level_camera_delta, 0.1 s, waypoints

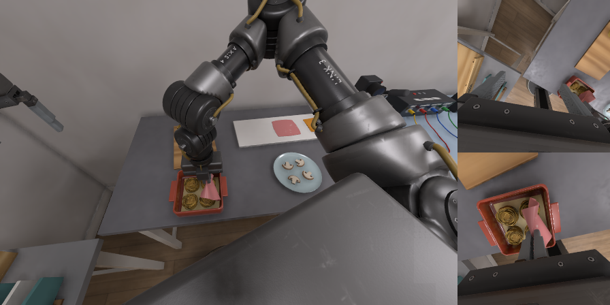R -75 458 247, 0 100 0, 100 0 9, 4. L -470 249 253, 0 100 0, 90 0 44, 110. Base. Head -26 52. Camera 571, 0 78 62, 100 0 0

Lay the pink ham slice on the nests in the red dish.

R482513498500500500501 L500500499 B500500500
